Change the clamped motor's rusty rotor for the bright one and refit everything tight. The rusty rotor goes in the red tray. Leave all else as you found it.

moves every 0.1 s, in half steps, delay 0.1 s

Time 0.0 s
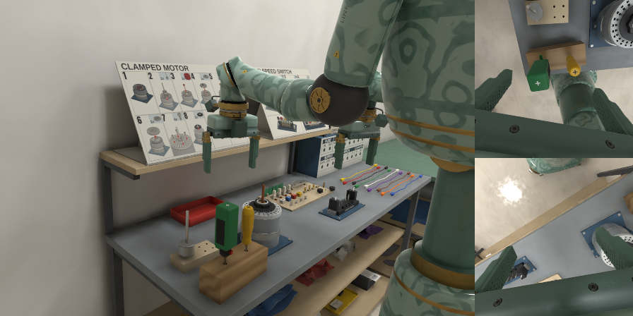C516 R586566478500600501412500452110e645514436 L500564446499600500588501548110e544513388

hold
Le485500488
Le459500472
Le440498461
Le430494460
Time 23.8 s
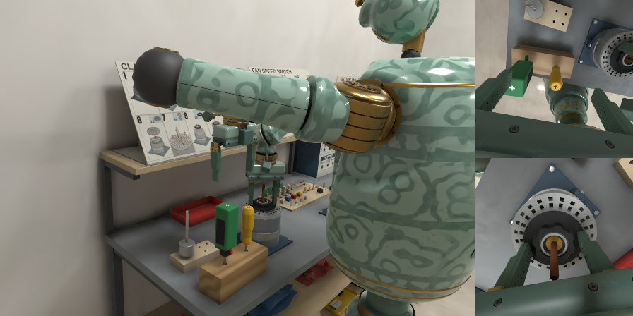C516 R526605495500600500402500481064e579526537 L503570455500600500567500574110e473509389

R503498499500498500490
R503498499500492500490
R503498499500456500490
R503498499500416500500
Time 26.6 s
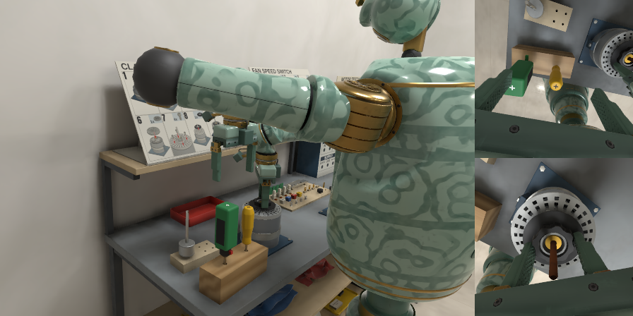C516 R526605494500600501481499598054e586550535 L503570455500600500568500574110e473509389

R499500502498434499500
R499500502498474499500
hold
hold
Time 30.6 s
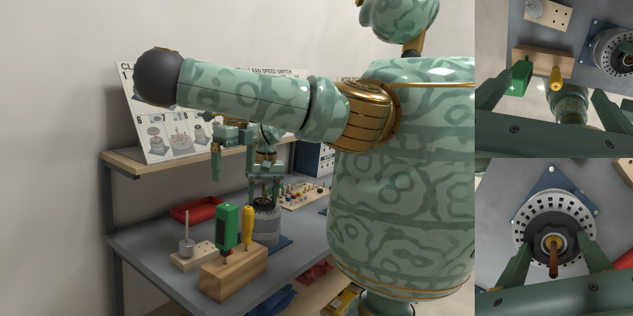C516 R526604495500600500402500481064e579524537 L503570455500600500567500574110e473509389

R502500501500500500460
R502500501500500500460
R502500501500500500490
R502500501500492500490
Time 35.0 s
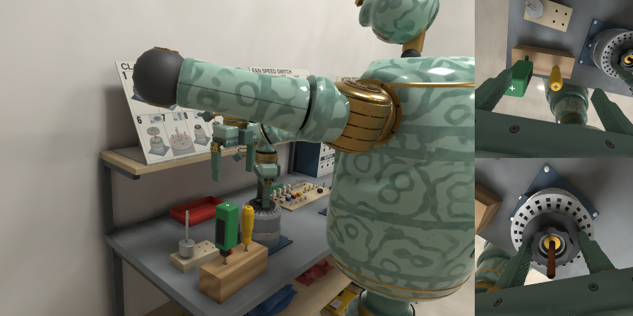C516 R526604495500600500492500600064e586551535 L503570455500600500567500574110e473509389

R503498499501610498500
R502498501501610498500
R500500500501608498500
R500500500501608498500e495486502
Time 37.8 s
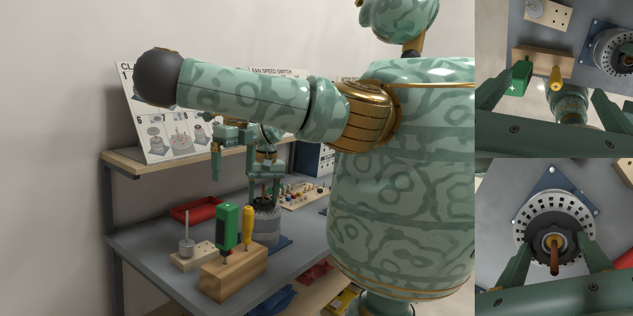C516 R526604495500600500402500481064e579524537 L503570455500600500567500574110e473509389

R500500500500500500460
R502500501500498500460
R502500501500498500490
R502500501500492500490
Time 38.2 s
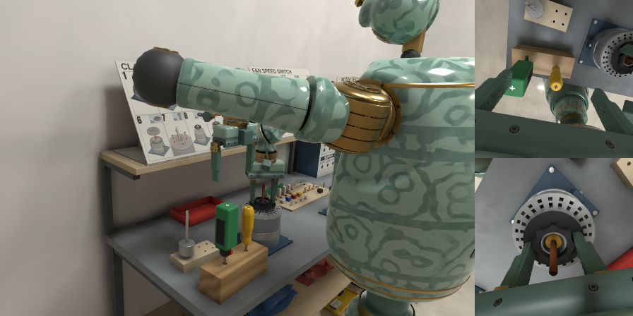C516 R526604495500600499402500480054e579524537 L503570455500600500567500574110e473509389

R502500501500456500490
R502500501502416501500
R502500501502394501500
R502500501499390502500
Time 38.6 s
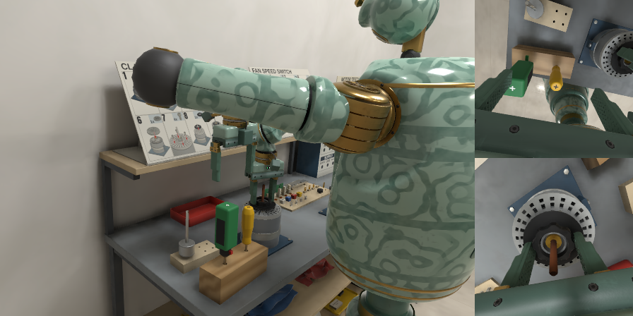C516 R525604495500600500417500444054e579526538 L503570455500600500567500574110e473509389

R504500501499390502500e511532504
R504500501499390502500
R504500501499390502500
R506500502497390501500
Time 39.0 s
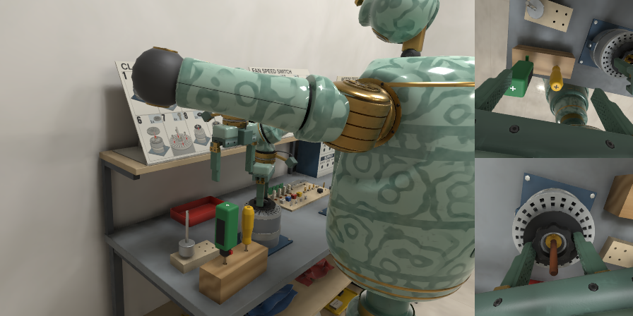C516 R525604494500600500483500401054e581531538 L502570455500600500567500574110e473509389

R506500502498390499500
R505500504498390499500
R505500504498390499500
R505500504500390500500
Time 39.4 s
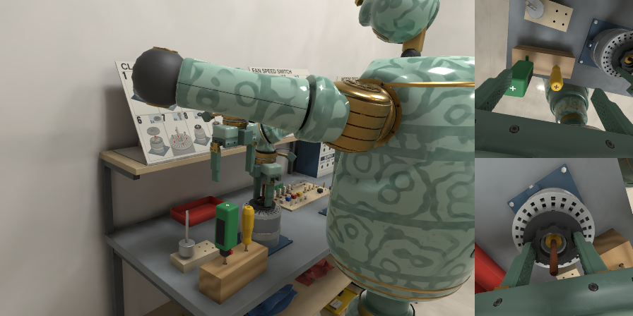C516 R525604494499600500559500419054e582536538 L503570455500600500567500574110e473509389

R504500506500390500500
R504500506500388500500
R504500506500390500500
R504500508500390500500e507526498
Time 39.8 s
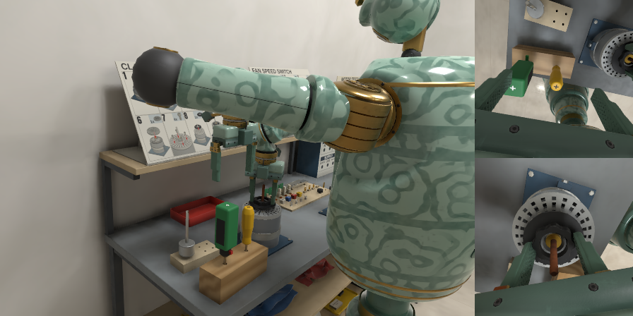C516 R525603494500600499599500486054e583540538 L503570455500600500567500574110e473509389

R502500507502390501500
R502500507501390503500
R502500507501390503500
R500500506499390502500
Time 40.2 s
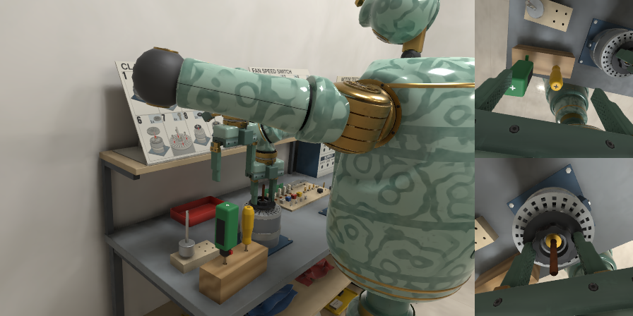C516 R526603494501600500579499561054e584544537 L503570455500600500567500574110e473509389

R500500506499390504500
R500500506499390504500
R501500504499388504500
R499500504497388503500e511528493
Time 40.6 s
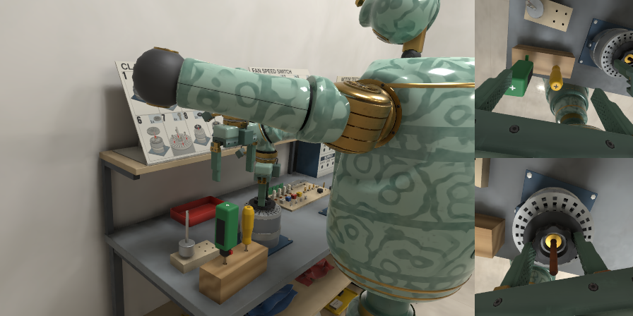C516 R526603494501600501512499599054e585548536 L503570455500600500567500574110e473509389

R499500504497390501500
R499500504497398501500
R499500502497434501500
hold
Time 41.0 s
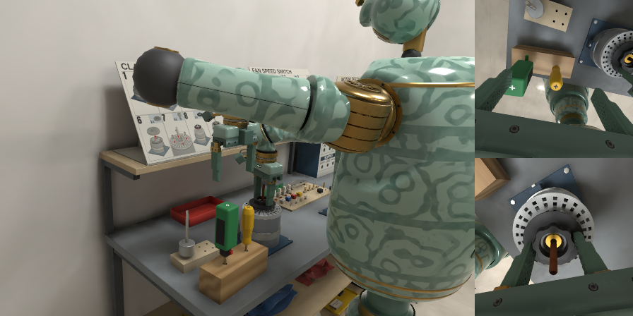C516 R526603494500600501440499580054e586552535 L503570455500600500568500574110e473509389

R499500502498496499500
hold
hold
R499500502498500499510
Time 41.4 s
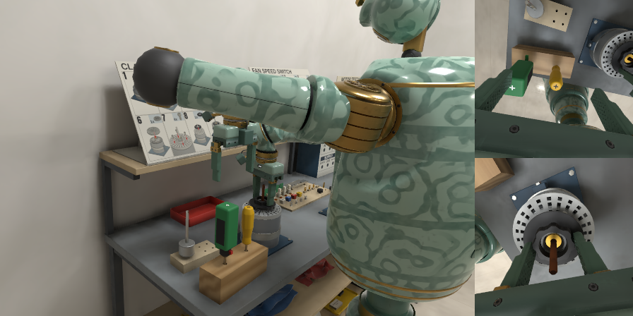C516 R526603494500600501437499577054e586553534 L503570455500600500567500574110e473509389

hold
hold
hold
R501500498500508500500
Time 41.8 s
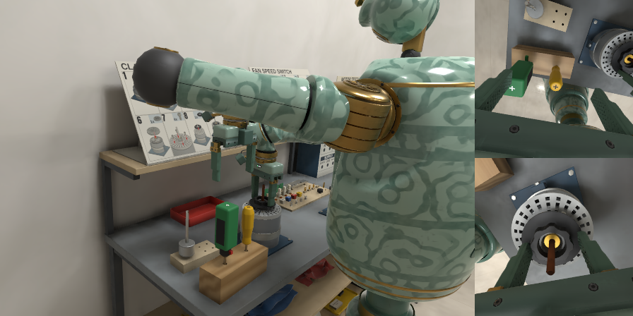C516 R526603495500600500437500577064e587553534 L503570455500600500568500574110e473509389

R501500498500546500500
R500498500501584498500
R502498501501604498500
R501498498500610500500
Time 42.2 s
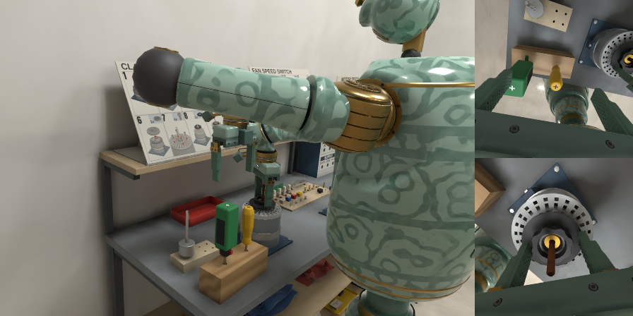C516 R525603495500600500472500596064e586551535 L503570455500600500567500574110e473509389

R503498499502610501500e498486506
R502500501501610498500
R500500500501610498500
R500498500501610498500
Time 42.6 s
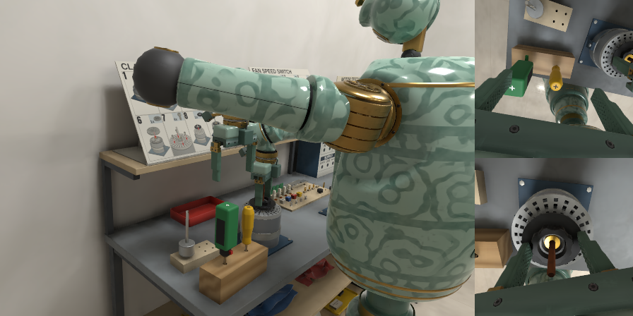C516 R526603495500600500550500586064e585548536 L503570455500600500567500574110e473509389

R501498498501608498500
R501498498500610500500
R500498500500610500500
R502498501501610498500
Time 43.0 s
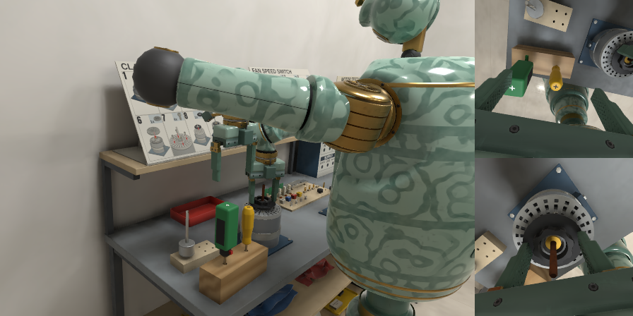C516 R526603494500600500597500525064e584543537 L503570455500600500567500574110e473509389

R502500501501610498500
R500500500501608498500e496486501
R500498500500608500500
R501498498500610500500
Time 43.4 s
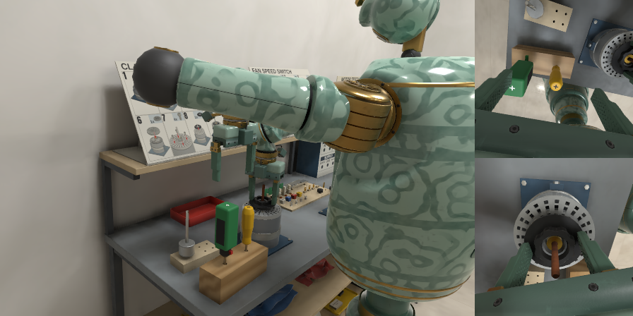C516 R526603495500600500585500447064e583539538 L503570455500600500567500574110e473509389

R501498498501610498500
R501500498501610498500
R500498500500608500500
R502498501500610500500
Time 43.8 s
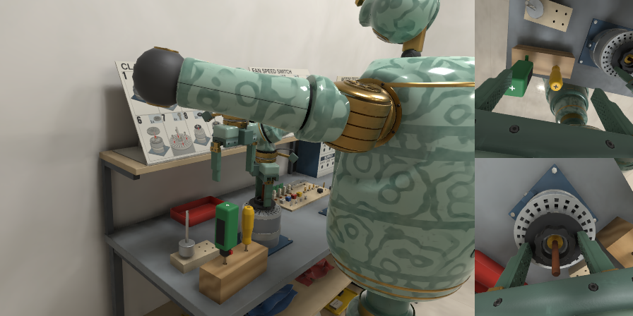C516 R526603495500600500521500402064e582534538 L503570455500600500567500574110e473509389

R502498501501608498500
R500500500501608498500
R500500500500610500500
R500498500500612500500
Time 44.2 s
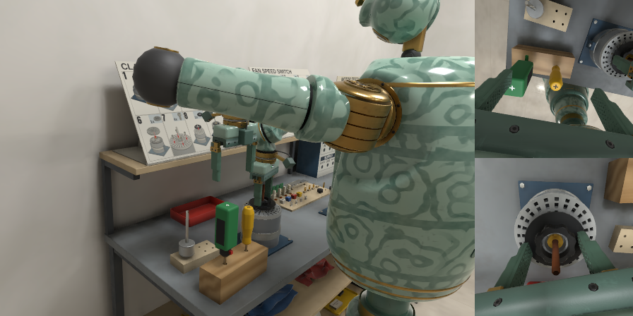C516 R526603495500600501445501416064e580529538 L503570455500600500567500574110e473509389

R501498498500610500500
R501498498500602500500
R501498498500564500500
hold
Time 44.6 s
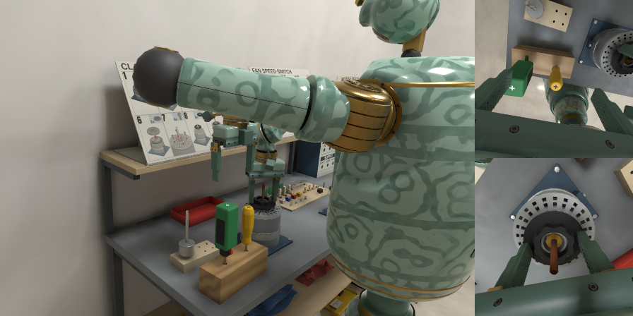C516 R526603495500600500403500477064e579524537 L503570455500600500567500574110e473509389

R500500500500504500500
hold
hold
R502498501500498500460 L497508473500496500460
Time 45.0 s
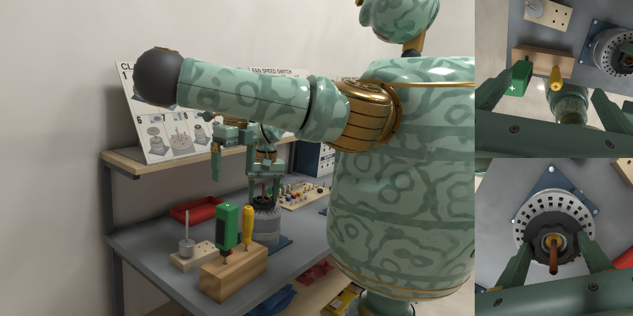C516 R526603495500600500402500481064e579523537 L503570455500600500567500574110e473509389

R502498501500492500460e505510504 L496518447500494500460
R501498498500456500460 L493524431500494500466
R503498499499414502490 L494524428500494500500
R503498499499394502490 L494522434500492500500
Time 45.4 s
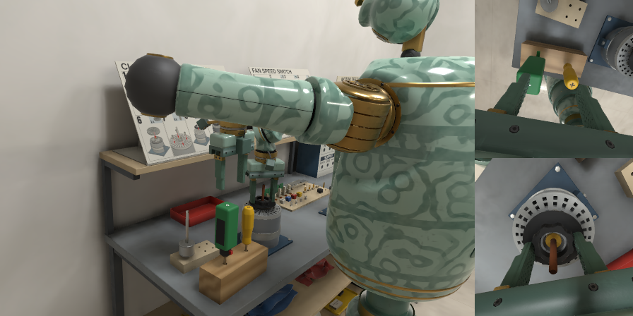C516 R525603495500600500408500461054e579525537 L501574444500600500565500576064e474511380

R503498499500390500490 L495518443
R504498499499390502500 L499510468497496501500
R504498499497390501500
R506498502498390499500
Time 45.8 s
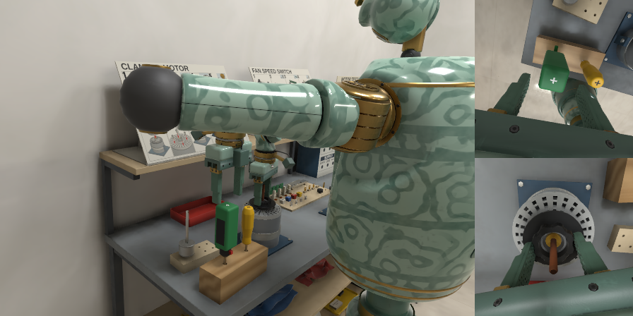C516 R525603494499600501463500407054e580530538 L500578434500600500562500579064e476515367

R506498502498388499500 L502498501500500500500
R506498502498390499500
R507498505498388499500
R507498505498388499500
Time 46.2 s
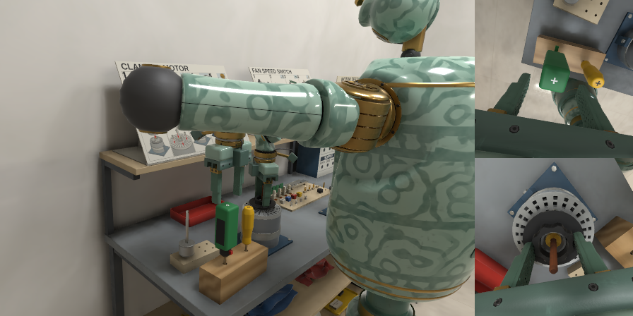C516 R525603494500600501541501409054e581534538 L500578434500600500561500579064e476515367

R506498506498388499500
R506498506500390500500
R504498506500390500500
R504498508500390500500e507526498
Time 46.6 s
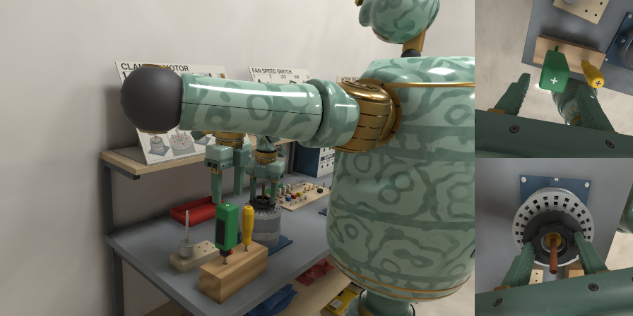C516 R525603494500600500594500467054e583538538 L500578434500600500561500579064e476515367

R504498508500390500500
R504498508502390501500
R501498509501390503500
R501498509501390503500
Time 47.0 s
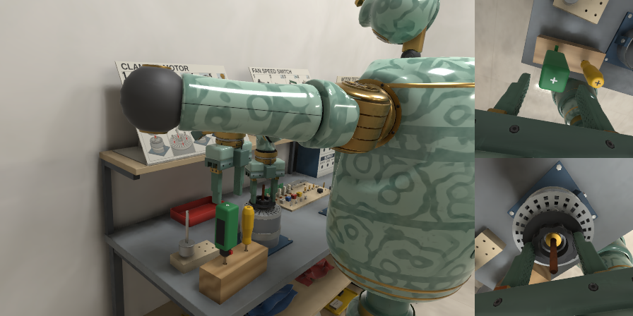C516 R526603494501600499590500544054e584543537 L500578434500600500562500579064e476515367

R499498508501390503500
R500498506501388504500
R498498506499390504500
R498498506499390504500e510526495
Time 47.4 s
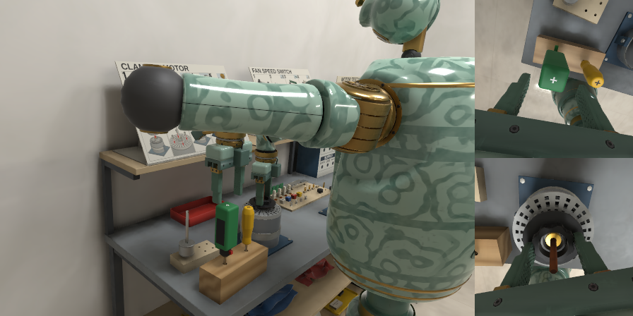C516 R526603494501600501530499595054e585547536 L500577435500600500562500579064e476515367

R498498506497390503500
R499498504499390502500
R499498502501398503500
R499500502502434501500
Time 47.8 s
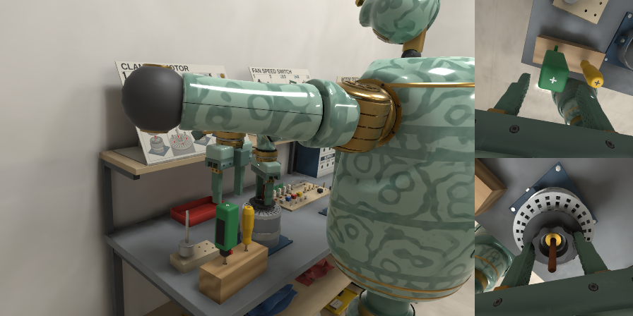C516 R526602494500600500454500589054e586551535 L500577435500600500562500579064e476515367

R499500502500474500500
hold
hold
R500488500501516503500 L501528498
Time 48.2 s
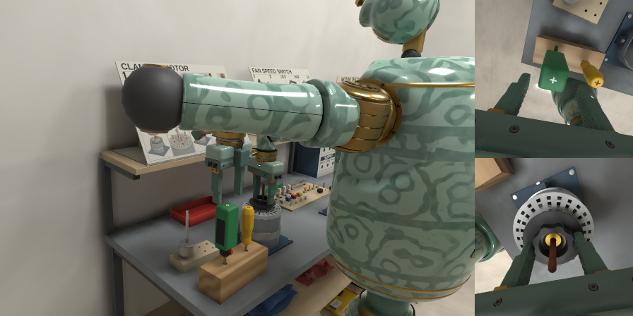C516 R526603495500600500437500578054e586553535 L500577435500600500562500579064e476515367

R497476501501532504500 L499560497
R498466499501540504500 L499584497500498500500
R500460500501540504500 L501590498
R500452500501540504500 L503580499
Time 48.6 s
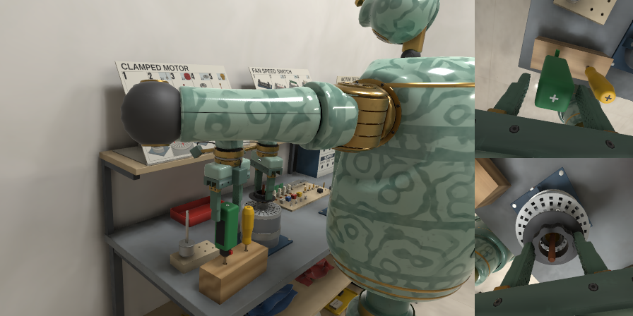C516 R525597495497600501456498590054e586549536 L500591434500600499561500579064e476520368

R500446500499540504500 L503558499
R499442502499538504500e496458511 L500530500
R502444507499538504500 L501510498
R513460524499540504500
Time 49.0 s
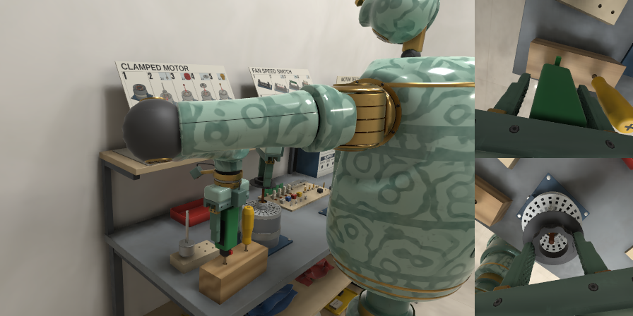C516 R525586495494600501483498599054e585541539 L500601434500600500561500579064e476527370

R525484543499540502500
R533506557499540502500
R536522558497538503500
R538538554497538503500
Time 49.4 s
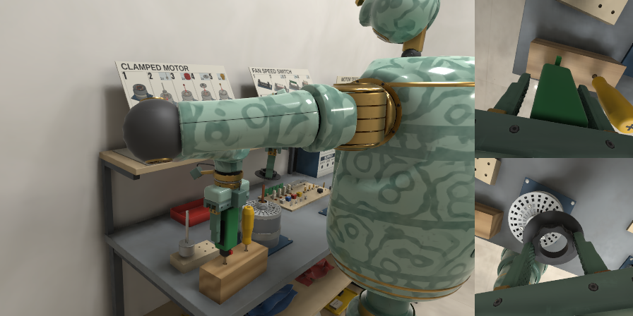C516 R530584504492600502512499599054e592536545 L500601434500600500561500579064e476527369

R539552552497540501500
R536568553498540499500
R534580553498538499500
R527590554496536499500
